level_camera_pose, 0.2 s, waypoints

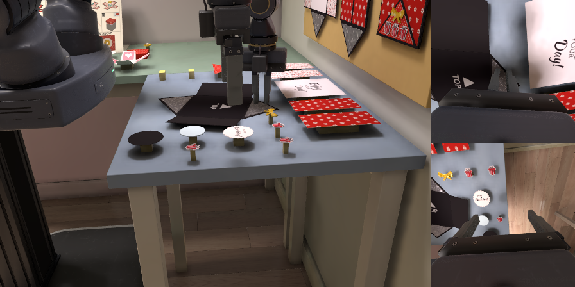R 18 172 578, 0 100 0, 5 0 -100, 110. L 101 300 880, 0 100 0, 97 0 -25, 14. Camera 313, -2 43 90, 100 4 0
R504543394500600500505500400110 L525575470500600500597500475014

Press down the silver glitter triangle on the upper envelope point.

R504543394500600500506500400110 L525574470500600500597500475014
